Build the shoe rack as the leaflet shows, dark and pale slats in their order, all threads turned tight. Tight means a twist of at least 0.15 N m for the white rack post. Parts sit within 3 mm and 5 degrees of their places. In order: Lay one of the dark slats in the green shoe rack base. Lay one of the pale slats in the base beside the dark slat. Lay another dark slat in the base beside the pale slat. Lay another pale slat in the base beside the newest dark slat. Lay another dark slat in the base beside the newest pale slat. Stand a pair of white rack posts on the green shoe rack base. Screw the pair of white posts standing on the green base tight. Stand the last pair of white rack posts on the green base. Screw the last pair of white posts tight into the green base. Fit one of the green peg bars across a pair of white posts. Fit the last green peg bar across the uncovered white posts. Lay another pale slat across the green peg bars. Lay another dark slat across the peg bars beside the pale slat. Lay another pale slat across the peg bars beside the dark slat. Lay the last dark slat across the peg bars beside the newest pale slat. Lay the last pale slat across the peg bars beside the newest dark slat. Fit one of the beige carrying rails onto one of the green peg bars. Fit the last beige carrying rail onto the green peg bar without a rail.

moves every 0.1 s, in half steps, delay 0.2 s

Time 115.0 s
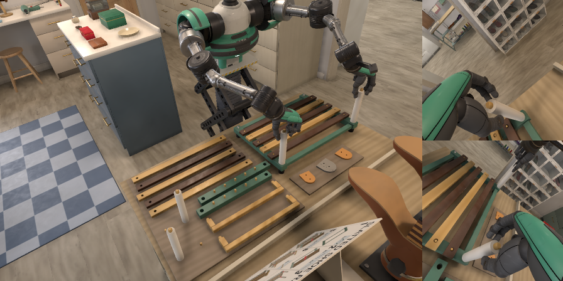C540 R545664440500600500586500551032t515523624i524570626m506570625r490540566l478539560e480620493 L629664492500600500409500458032t515476624i524429625m506430625r490460566l478461559e605609567

Rt500505500
Rt500505500i500494500m500495500 Lt500496500i500504500m500504500
Rt500501500i500498500m500498500 Lt500501500i500504500m500504500
R500500500500506500500t501509498i499496499m500497499r500500499l501500499 L502500501500506500500i500504500m500504500
R500500500500530500500t502520494i498492497m500493497r500500497l501500497 L502500501500530500500t500499500i500499500m500499500
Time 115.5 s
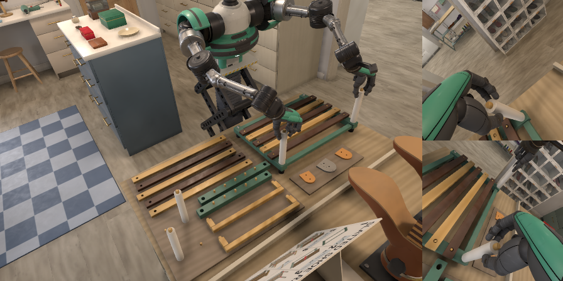C540 R545664440500600500586500551023t515527625i524564626m506565625r490540566l478539560e480620493 L629664492500600500409500458024t515473624i524433625m506434625r490460566l478461559e605609567

R502500501500556500500t503527490i498488496m500489495 L502500501500556500500t501489498i499503499m500502499r500500499
R501498503498570499500t503523491i499490496m500492496r500500497l501500497e399518493 L500498500500570500500t502476493i499509497m500508497r500500497l501500498
R503498502498584499500t503523491i499489496m500490496r500500497 L502500501502584501500t504466486i498516495m500515494
R503500502500594500500t503522492r500500497l500500498 L503500502501594503500t502472489i499512496m500512495r500500497l501500497e554488581
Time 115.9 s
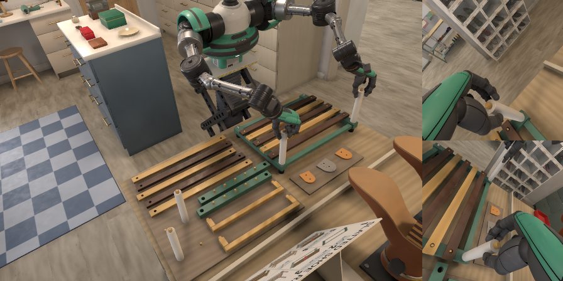C540 R545664440499600500595501531016t515530624i523561625m506562624r490540564l479539557e470623491 L629664492500600500402500479021t515472624i523436625m506436625r490460566l478461559e610607572

R503500502500598500500t503521493m499490496r500500497l500500498 L503500502499598502500t502474490i498509497r500500497
R503500502500596500500i498490497r500500497l500500498 L503500502499596502500t501476491m499510496r500500497l500500498
R503500499500598500500t504519494m499491497l500501498 L503500502499598502500t500479492i498507498m499509497r500500497l500500498e533508570
R503500499500598500500t504518494i498491497m500492497r500501498l500501498e509484497 L502502501499598502500t499481493i499507498m500507497r500500497l500500498
